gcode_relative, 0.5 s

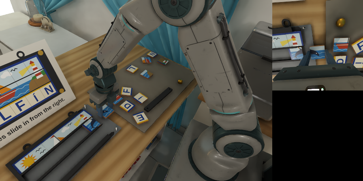R 490 2 31, 0 -1 -100, -13 -99 1, 49. Camera 189 395 626, 29 -66 -70, -87 -48 9

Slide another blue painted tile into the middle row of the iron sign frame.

G91 G1 X5.5 Y47.1 Z-9.3 A0.1 B-0.1 C-0.6 S63.9
